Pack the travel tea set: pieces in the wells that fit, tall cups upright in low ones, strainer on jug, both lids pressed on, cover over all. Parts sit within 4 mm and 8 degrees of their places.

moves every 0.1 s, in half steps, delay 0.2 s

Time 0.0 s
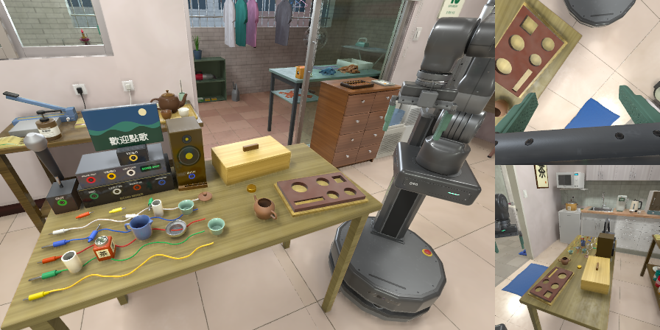C533 R615566396500600500589500455110e687472441

hold
B501501499
B503504495
B506507489
R502500498 B510511483
B513514478
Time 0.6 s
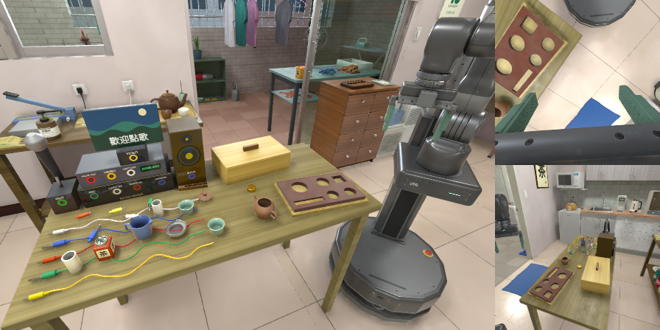C533 R614566396500600500589500454110e687472440

B516518473
B520521468
B523524463
B525526459
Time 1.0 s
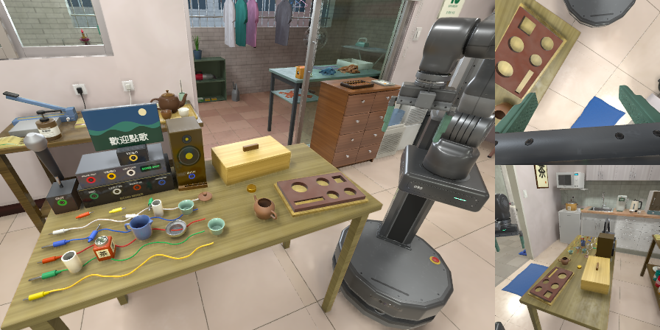C533 R613566394500600500585500447110e689472434

B528529454
B531532449
B534535445
B537538441
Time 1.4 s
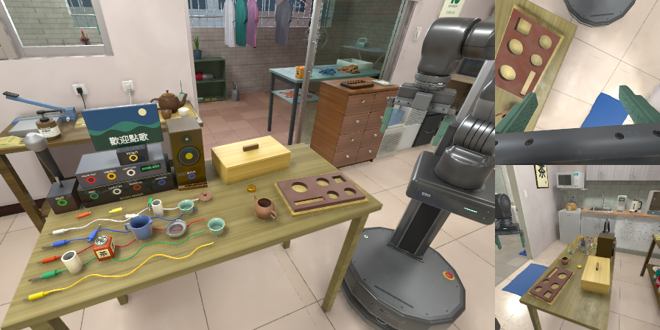C533 R610566391500600500577500436110e690472421

B539540437
B541542434
B543543431
B546545428
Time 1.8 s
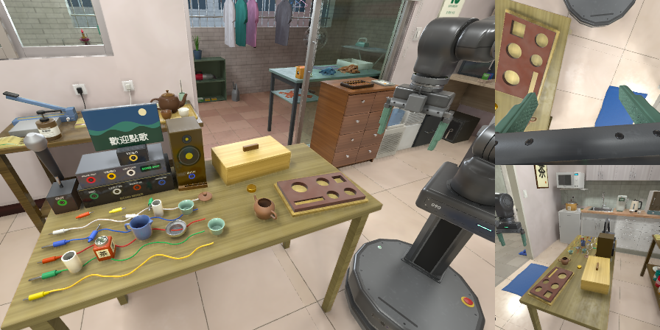C533 R604566385500600500562500422110e688472396

B548546425
B549548422
B550549421
B551550420
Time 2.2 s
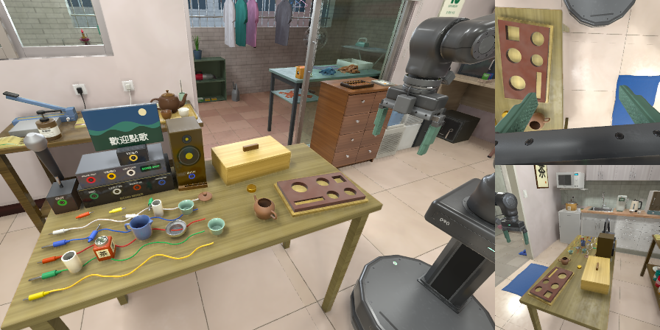C533 R598566382500600500545500411110e683472379

B551550418
B552551417
B553552416
B553552416
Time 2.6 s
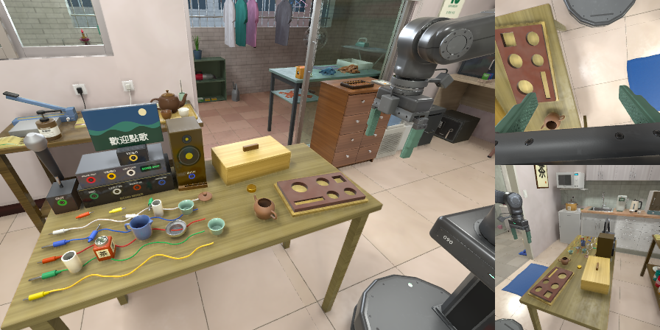C533 R589566380500600500522500402110e671472355

B553551417
B552551417
B552551418
B551550419
